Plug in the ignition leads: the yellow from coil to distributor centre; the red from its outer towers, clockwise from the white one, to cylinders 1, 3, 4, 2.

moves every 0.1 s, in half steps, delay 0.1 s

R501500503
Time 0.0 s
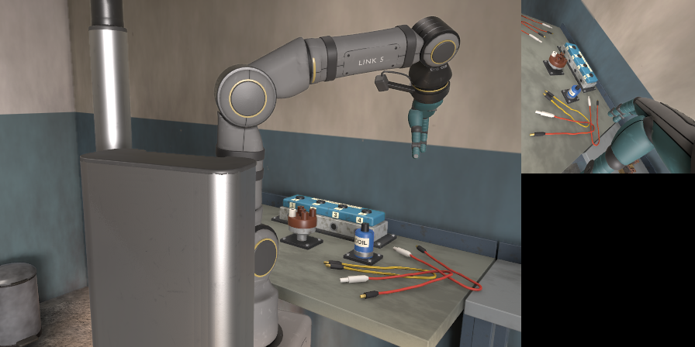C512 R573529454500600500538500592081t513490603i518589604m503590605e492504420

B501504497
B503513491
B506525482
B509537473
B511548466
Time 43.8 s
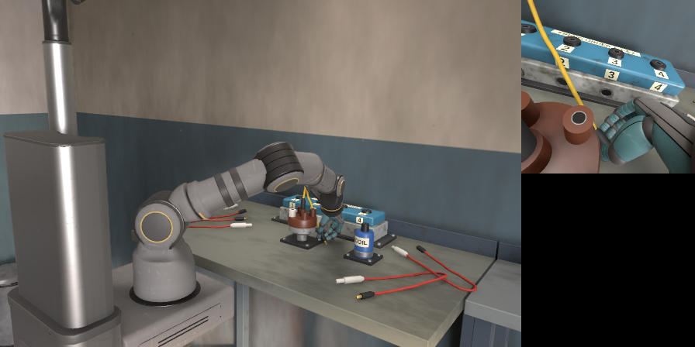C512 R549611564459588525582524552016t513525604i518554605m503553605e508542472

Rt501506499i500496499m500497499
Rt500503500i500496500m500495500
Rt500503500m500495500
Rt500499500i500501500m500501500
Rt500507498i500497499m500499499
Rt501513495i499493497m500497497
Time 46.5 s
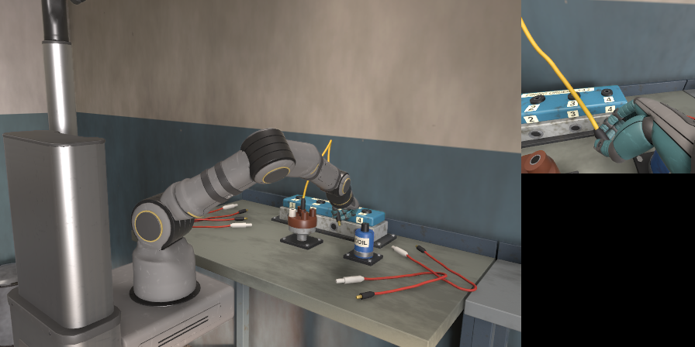C512 R559590554476569568596505528008t513529604i518550605m504550605e500532452

R527460450539530498500
R527464448539532498500
R528468446539532498500
R530472447539530498500e476484482
R530474447539530498500e482488486
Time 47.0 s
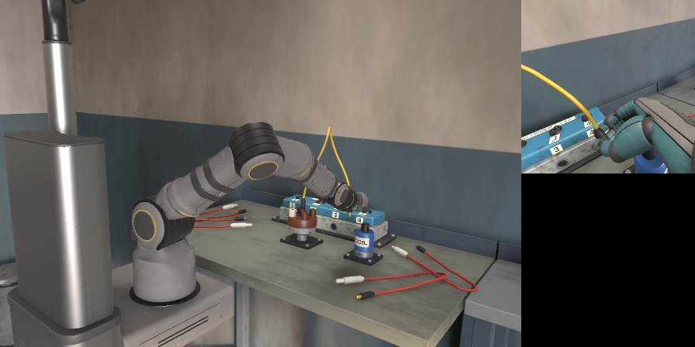C512 R565581544495547588600499507008t513529604i518550605m504550605e495529445

R530478447539530498500
R527488450536528499500
R525502456532526500500
R518520470525520500500
R510532482517514499500
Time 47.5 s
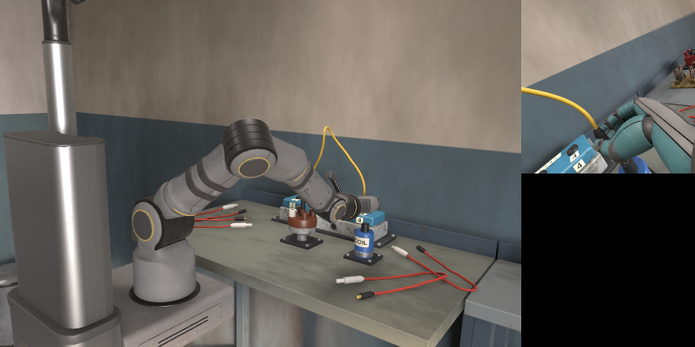C512 R571578533514523596599499486008t513529604i518550605m504550605e494529442

R504528495
hold
hold
hold
R500500500
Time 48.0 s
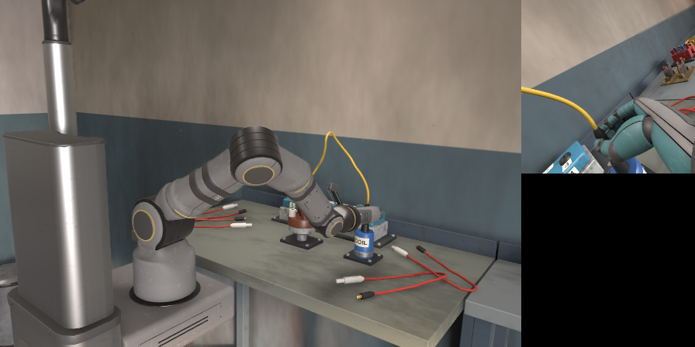C512 R572582532518518597598499482008t513529604i518550605m504550605e496531443

hold
hold
hold
hold
hold
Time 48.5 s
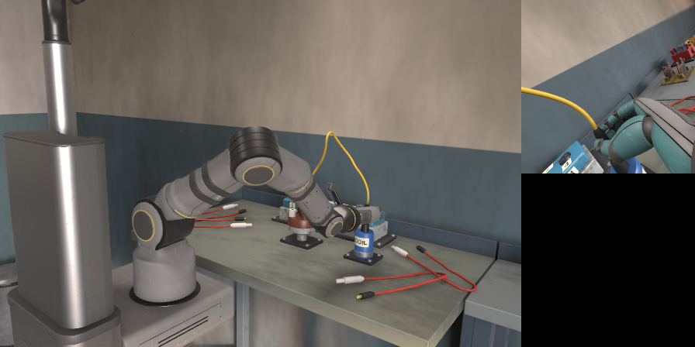C512 R572582532518518597598499482008t513529604i518550605m504550605e496531443

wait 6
R499502502499500496500
R499506504500500494500e507510498
R499508504e507512498
R499510504e507510498
R499510502e504508499
R499508502e504506499
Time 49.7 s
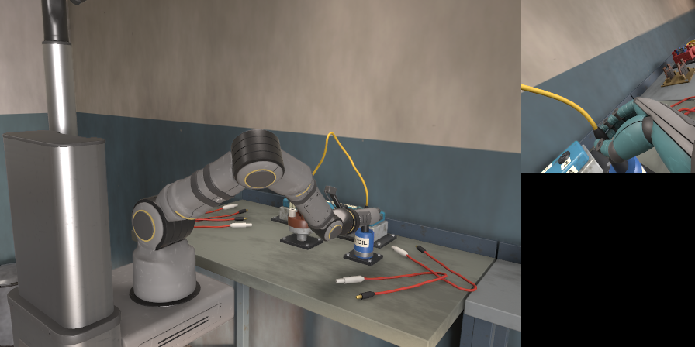C512 R572583533518518597598497482008t513529604i518550605m504550605e497533442

R502508501
R502508501
hold
R500504500
hold
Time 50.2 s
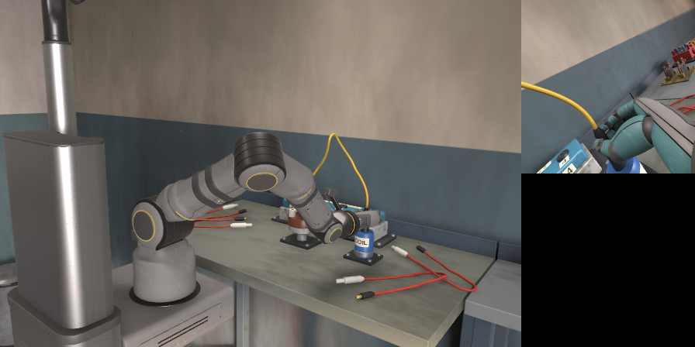C512 R572585533518517597598497482008t514529604i518550605m504550605e498534442

hold
hold
R499504502t504524489i499484493m500490495
R499508502t505534480i498477487m500486492
R499512502t505535479i498477487
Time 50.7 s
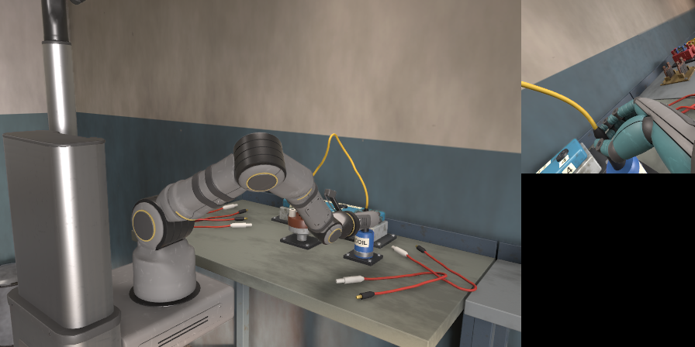C512 R572585533518517597598497482007t514530603i519549605m503549604e498534442

R499512502t505535479i497477488m501485493
R497514501i498476487m502486493
R497514503
R497516503
R497516503
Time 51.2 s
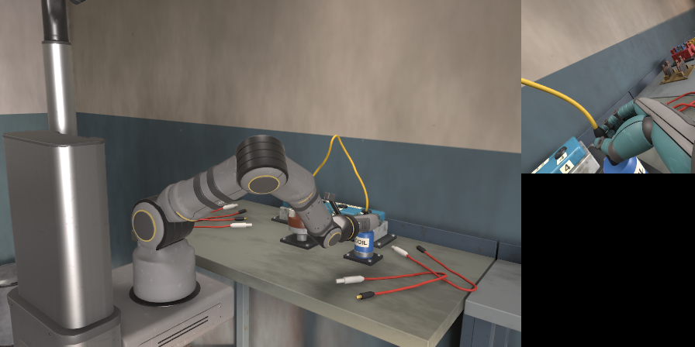C512 R572587533519517597598496482006t514531603i518550605m504549605e499536443

R497516501
R497520503
hold
R499516502
R499504502497500503500
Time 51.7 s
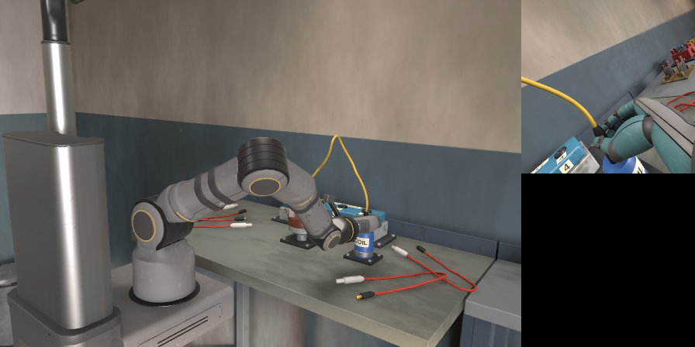C512 R572588533519516597598495482006t516531603i518550605m504550605e500536443

R502494501e493492496
R502492501
hold
Rt505535478m500486493
hold
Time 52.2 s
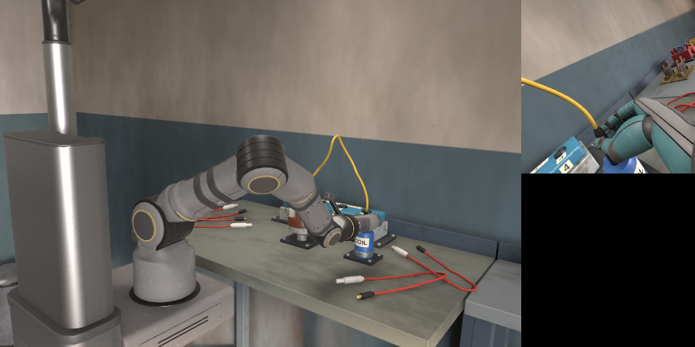C512 R572587533519518597598496482006t514531603i517550605m503549605e499535442

hold
hold
R500500500t503520492i500487495m502493497
R500502500t501500500i501500500m501500500
Rt500499500i500501500m500501500
Rt500499500i499502500m500502500
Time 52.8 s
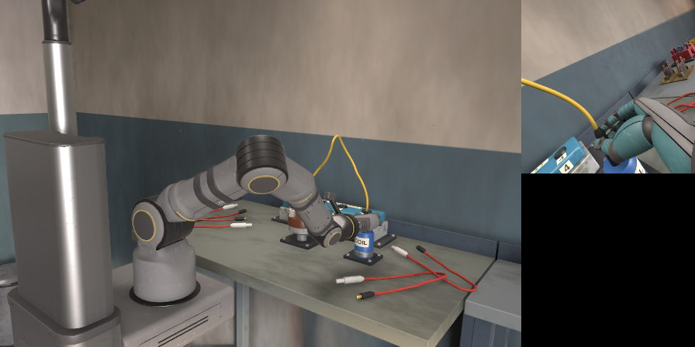C512 R572587533519518597598496482009t513529604i518551605m502550605e499535442

Rt500499500i499502500m500502500
Rt500498500i500502500m500503500
Rt500495500i500504500m500504500
Rt500495500m501504500
Ri500502500
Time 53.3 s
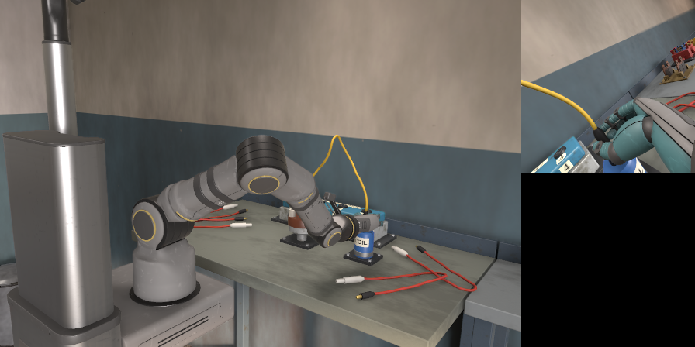C512 R572587533519518597598496482019t513524604i517555605m502555605e499535442

hold
R497500491m501500500
R495498471499498497500
R491494444494490494500
R486492420489482488500e458508429
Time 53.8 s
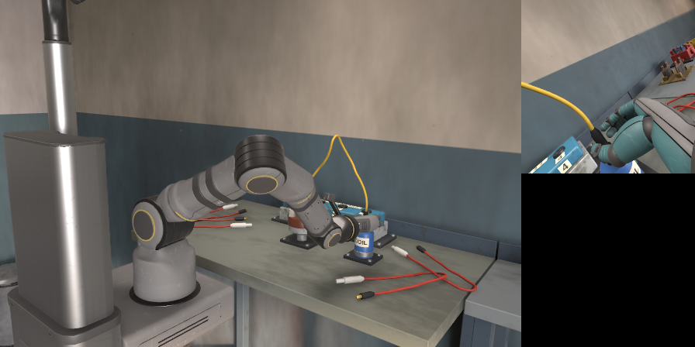C512 R571586527516519597599494485021t513522604i517556605m503556605e497535439

R474490405483474482500e444512414
R459490400478468478500
R439490428476466476500t500497501i500504500m500504500
R421494477475464475500
R410496532475464475500m500503500
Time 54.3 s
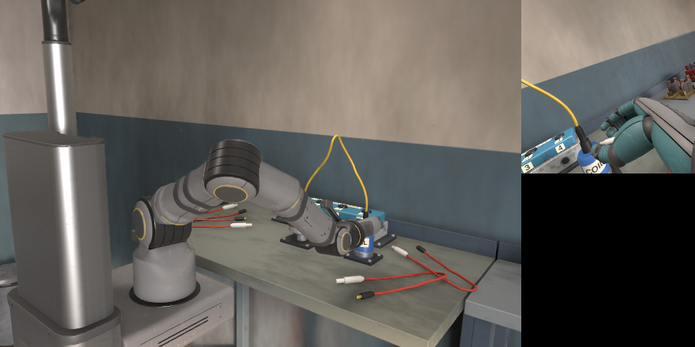C512 R561585512501531595598479506026t513520605i517558605m503558605e485534426

R410498570475462475500e490470518
R414498590475462475500e504476527
R417498599475462475500
R422498603475464475500
R424500606476464476500
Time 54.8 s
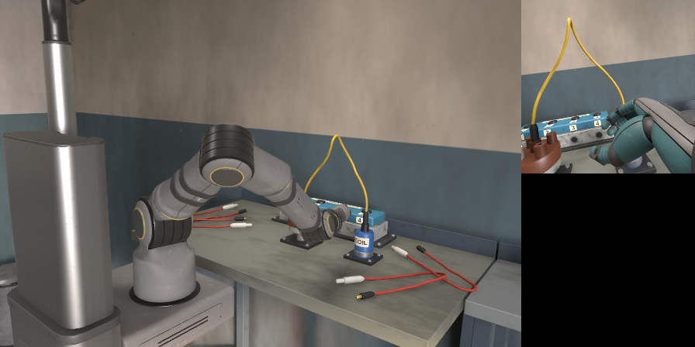C512 R541585531483551584585465538028t513519605i517560605m503559605e485528432

R427498609476464476500
R427500609476464476500
R429498609475464473500e526484561
R429500609475464473500e525486565
R429500609475464473500e523486573
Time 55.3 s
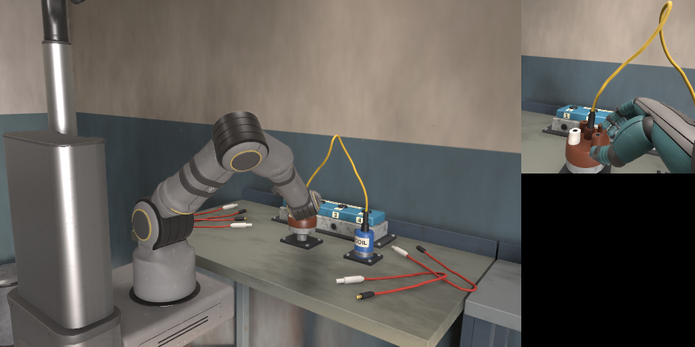C512 R527586551475567570567460562028t513519605i517560605m503559605e491524444

R428500611476464476500e519484584
R428500611476464476500e509480595
R428500611475464475500e496474608
R429502609475464475500e482470620
R429502609475464475500e469472627
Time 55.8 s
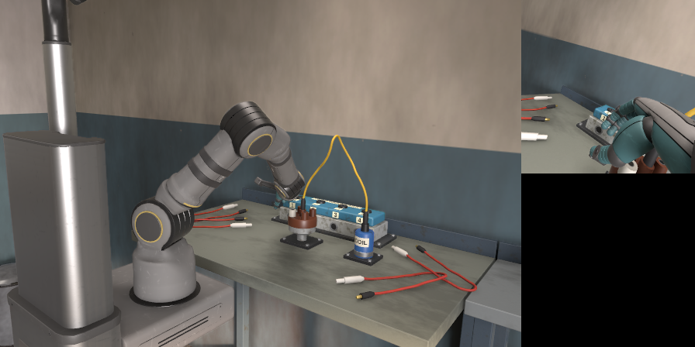C512 R511587575473584547537464586028t513519605i517560605m503559605e492520464

R428502611477464474500e458478629
R426502611477464474500
R424504612477466474500
R422508609475466473500
R422514609475464473500
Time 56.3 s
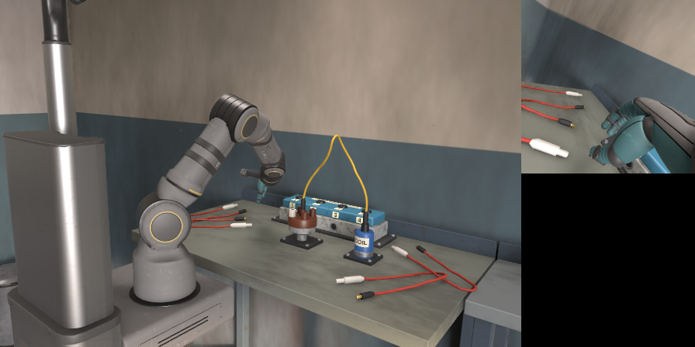C512 R497589595479594528511474596028t513519605i517560605m503559605e483518491

R423522607475464473500
R430536599477466474500
R439550585478468476500
R455558561482474479500
R473560538488482486500
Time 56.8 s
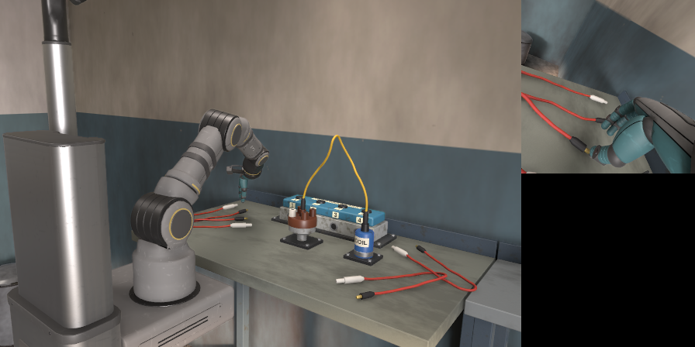C512 R484597614492599508484491598028t513519605i517560605m503559605e474530513

R488548517492488491500
hold
hold
hold
hold
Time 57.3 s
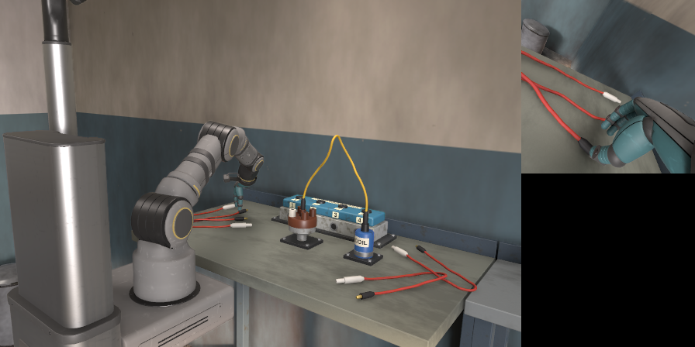C512 R483603616496600504479495598028t513519605i517560605m503559605e474534517

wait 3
R503498499
hold
hold
R501504498501500498500
R501512498502500494500
R500524500503500490500
R498532499504502489500
R500536500504502487500
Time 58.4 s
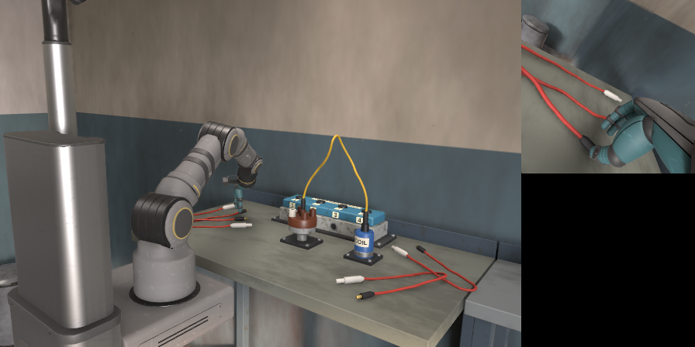C512 R483606616500600505479495598028t513519605i517560605m503559605e473534517

R500536500504500489500
R500530500503500490500
R500526500t500505500i500498500m500497500
R502518501t500506500i500496500m500495500
R502516501m500495500
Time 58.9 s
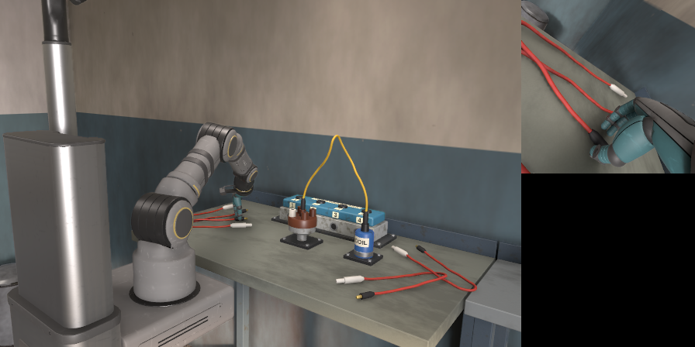C512 R483613617506600507479494598021t513523605i517557605m503556605e472535518

Ri500496500m500496500
Rt500503499i500499500m500499500
Rt500508498i500496499m500498499
Rt501514496i500493498m500496499
Rt501517494i500490497m500495498
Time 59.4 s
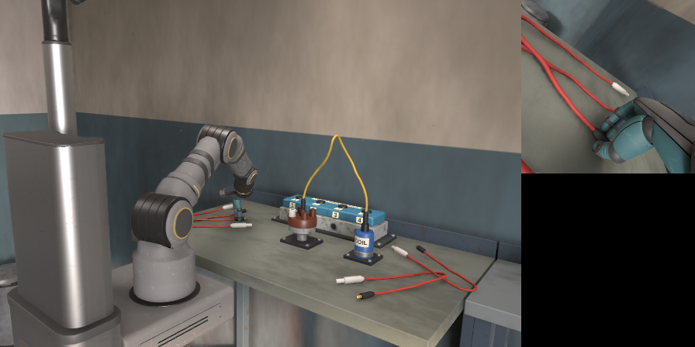C512 R483614617506600507479494598011t513530604i517553605m503553605e473536519

hold
R501500498i500491497m500495498
hold
hold
R508480501499508502500
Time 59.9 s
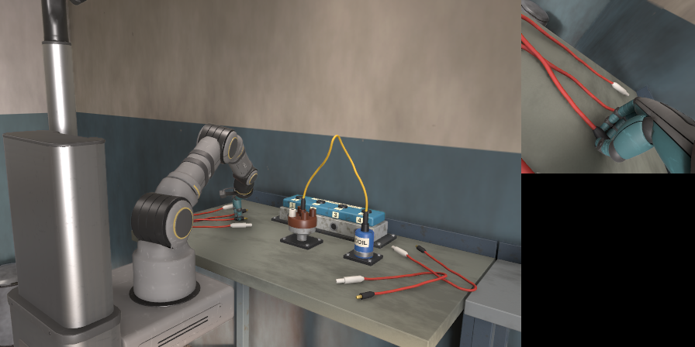C512 R483614617506600507479494598009t513531603i518553604m503553605e473536519

R515462501499516504500
R524450504500526506500
R528454505500534506500
R535460507499540508500
R537466510501544511500
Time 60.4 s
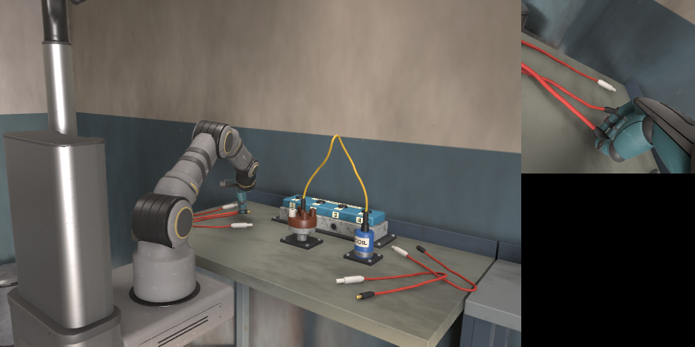C512 R487606618503600506497494600009t513531603i518552604m503553605e469533518

R539470510502546513500i499491497m501494498
R538474512504546514500
R538476512503546516500
R536478512505546516500
R534480511507546517500
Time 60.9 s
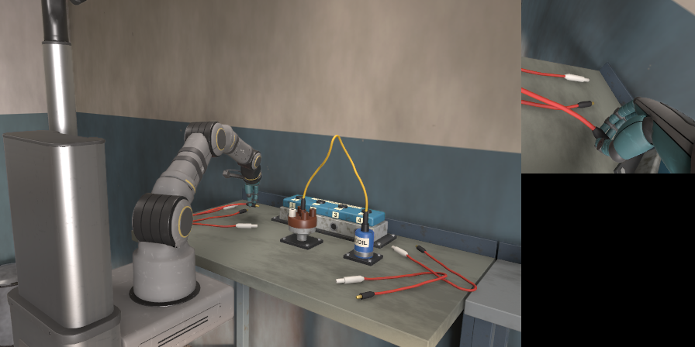C512 R494601620494600508531494595008t513531603i517552604m504552605e465534521

R534480513509546518500
R531480514510544520500
R531480514512542521500
R529480514514542521500
R527478515517542520500
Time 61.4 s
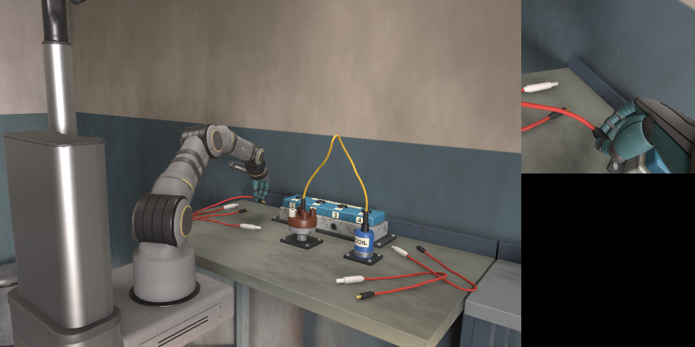C512 R501597624484597518560495580008t513531603i517552604m504552605e463536523

R524478516520540521500
R522480516522538522500
R522480516524536523500
R518480514527536521500
R516478516529534520500
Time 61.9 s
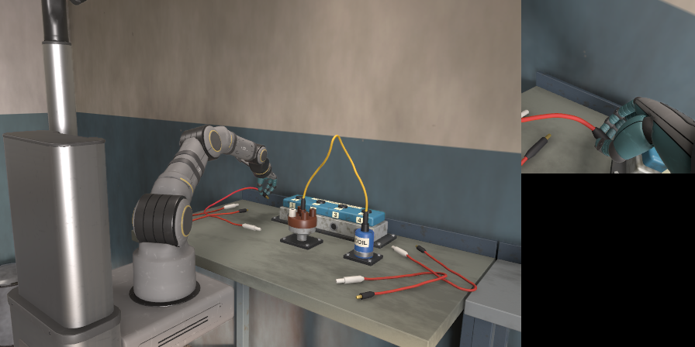C512 R505592628477590538580495560008t513531603i517552604m504552605e462537523

R514478515531534521500
R512478514532534519500
R512478514534532519500
R508476513534530517500
R508478513537530516500
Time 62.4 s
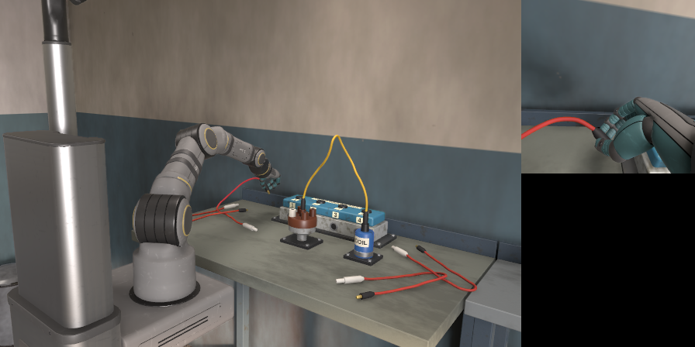C512 R507587632477574563592496538008t513531603i517552604m504552605e459536523

R505478512537530514500t503513495
R503478511538528512500
R501476509539528510500
R501476509541528509500
R498476506541526509500
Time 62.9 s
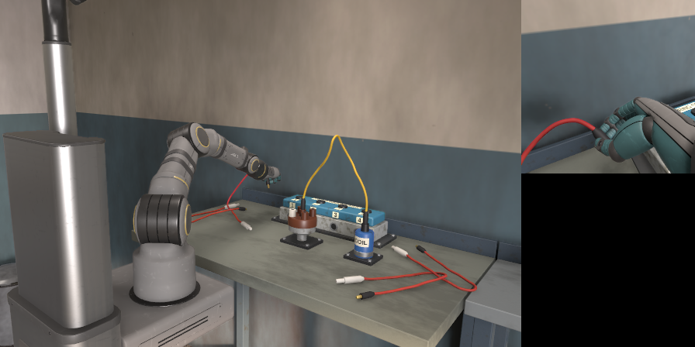C512 R508582635487552584598497517008t513531603i517552604m504552605e453537525

R497476503542526507500
R495474496542524505500e465508505
R490472491543524503500e468506502
R488470479544524502500e468496496
R486470464544526502500
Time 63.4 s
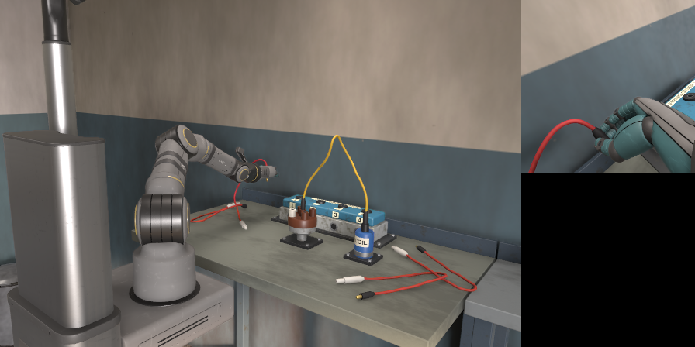C512 R507576635501524597600499499009t513531603i517552604m504552605e445538525

R486470439540530500500
R489470412536534499500
R497476387526538498500
R506484372518542497500
R518492367511546497500
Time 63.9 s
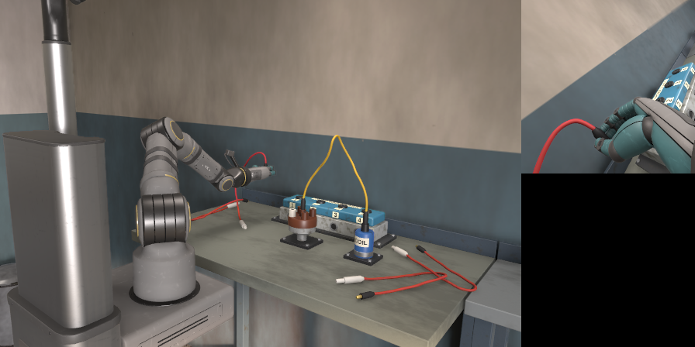C512 R506570615528500596596501472009t513531603i517552604m504552605e437531520

R526500370506550500500
R532504376502550501500e483476474
R535508381500552500500
R537510386499550502500
R538514388499552502500
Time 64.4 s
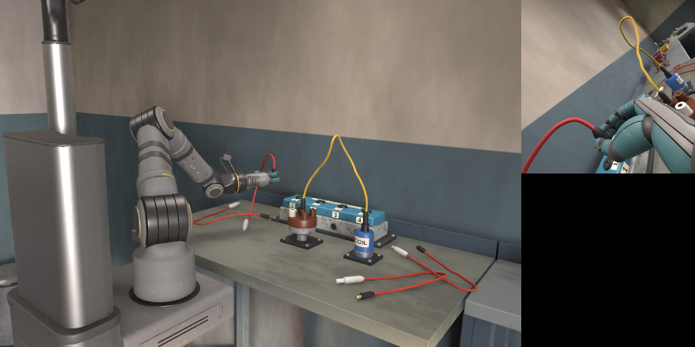C512 R512570591557498582582501443008t513531603i517552604m504552605e434526514

R540518391499550502500
R541522393497550501500
R540526402497548503500
R537532413499544504500
R530538432499534504500
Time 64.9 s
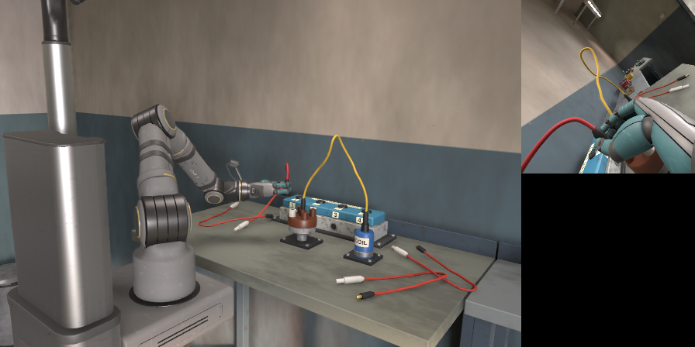C512 R522576568583500556556501417008t513531603i517552604m504552605e436526515

R522538451499524502500
R516528471499514502500
R509516486
hold
Rt502513496m500494497
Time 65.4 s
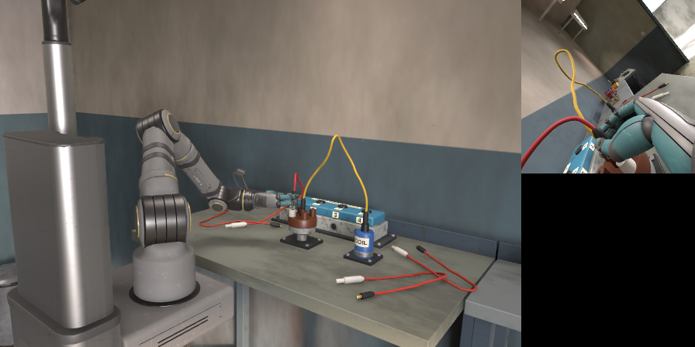C512 R524581563587501549549501413008t513531603i517552604m504552605e437528517

hold
hold
hold
R497504501499500497500
R495508503497500495500
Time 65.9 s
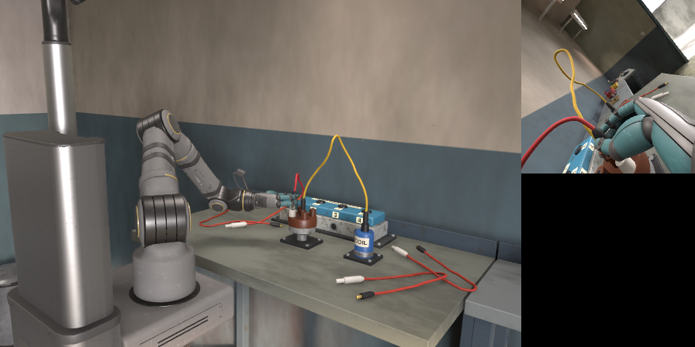C512 R524581563587501549549501413008t513531604i517552604m504551604e437528518

R495510503
R497510501
R500508500
R503508499
R503510499
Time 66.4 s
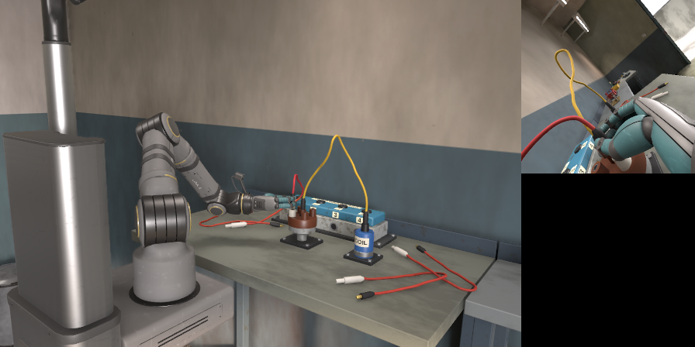C512 R523583563587500549549499413008t513531604i517552604m504551604e436531519

R503510499
hold
hold
Rt501514494i500491497m500494498
hold
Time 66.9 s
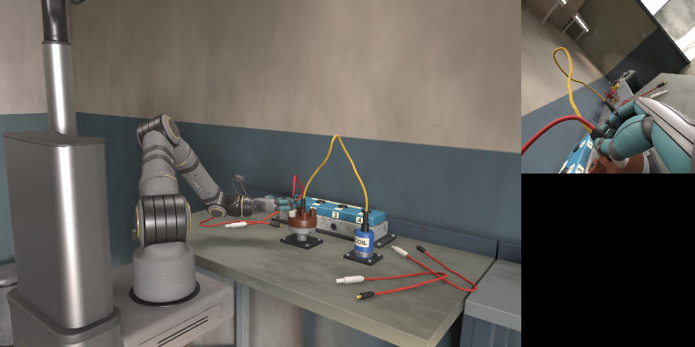C512 R523584563587500549549499413008t513531604i517552604m503551604e436531520

hold
hold
R502500501
R502502501
hold
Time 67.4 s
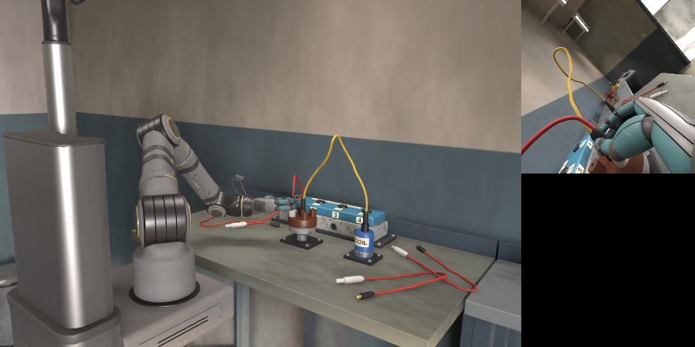C512 R523584563587500549549499413008t513531603i517551604m503551604e436531520

hold
hold
R502504501t502518493i500489496m500493497
R502508501t504529485i499481492m501488495
R502510501t505534479i499477489m501486493
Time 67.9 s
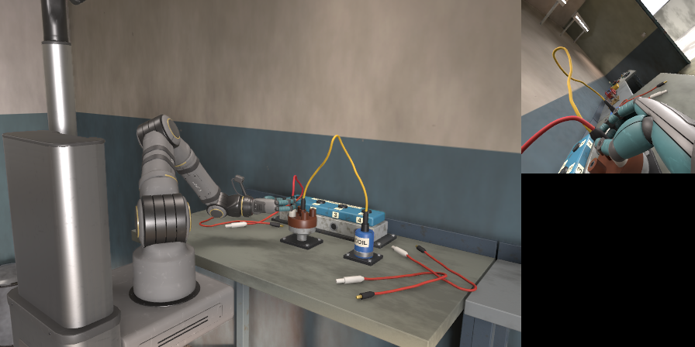C512 R523585563587500549549499413007t513532603i516551604m503551604e436532520

R502512501t505534479
R501514503i501476488m500485493e494512506
R501514503
R501514503
R501514503
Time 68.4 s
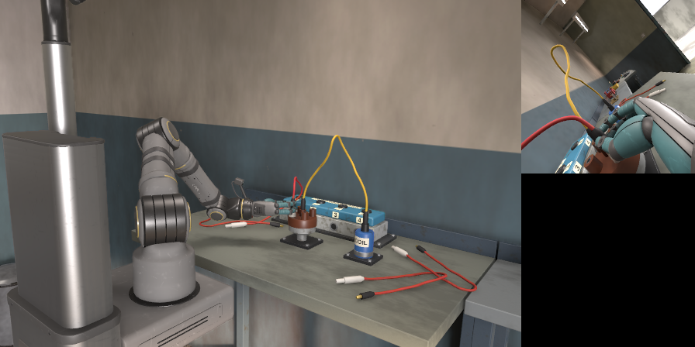C512 R523587563587499549549499413006t514533603i519551604m501551604e436534521

R501516503499500502500
R503518503
R503518503t504534478i498477488m503487494
R503516503
R503504503
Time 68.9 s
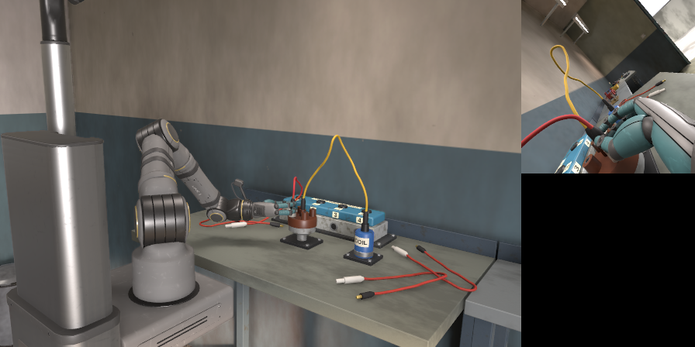C512 R523587563587499549549498413006t516533603i518551604m502551605e436535522

R504492501
R504490499
hold
hold
hold
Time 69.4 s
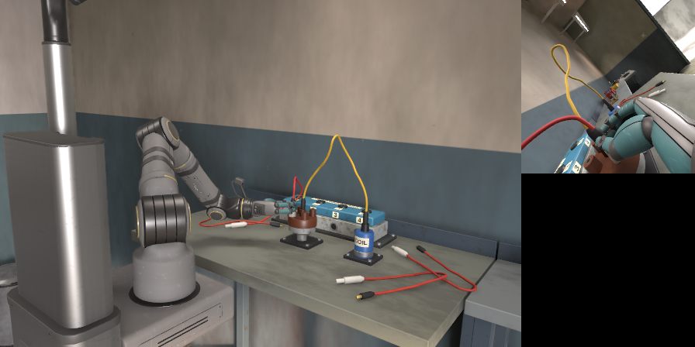C512 R523586563587500549549499413006t513533603i517551604m502551605e436533521

hold
R502498501t503519491i500488495m501493497
R502500501t501500500i500499500m500499500
Rt500499500i500501500m500501500
Rt500499500i500501500m500501500
Rt500499500i500502500m500502500
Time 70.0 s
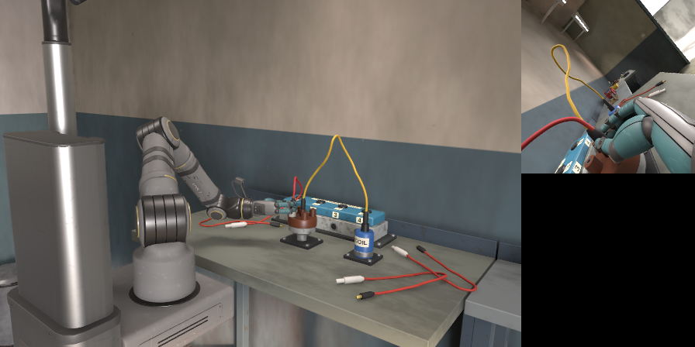C512 R523586563587500549549499413010t513530604i517552605m502552605e436533521

Rt500499500i500502500m500503500
Rt500497500i500504500m500504500
Rt501497499i500502500
Ri500500499m500500499
Rt500496500i500499500m501499500
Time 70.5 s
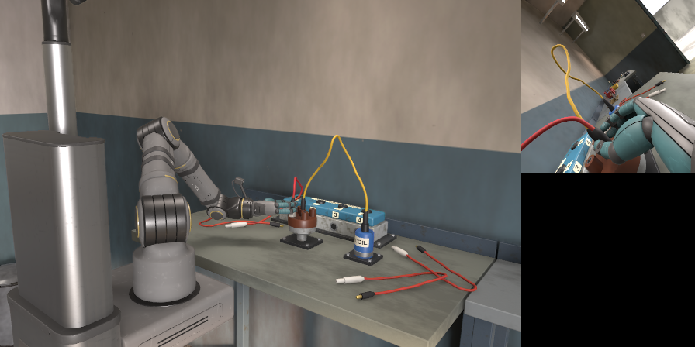C512 R523586563587500549549499413017t513527603i517556605m502557605e436533521

R492500493498498499500t500496501i501499500
R475498488496496501500i501500501
R457496484489490501500t500498501
R444498486483484501500i500501500
R442500492475476500500
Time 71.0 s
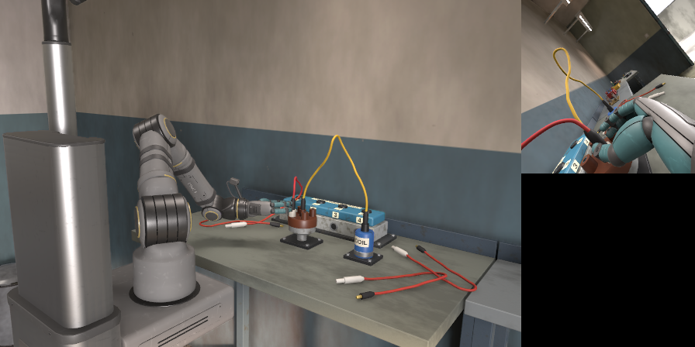C512 R517586561585503553553495415020t513523604i518555605m503556605e433530518

R445502501468472500500
R453502508466468502500t500495500i500505500m500505500
R460504512466466502500
R465504516466466502500
R471504518466466500500
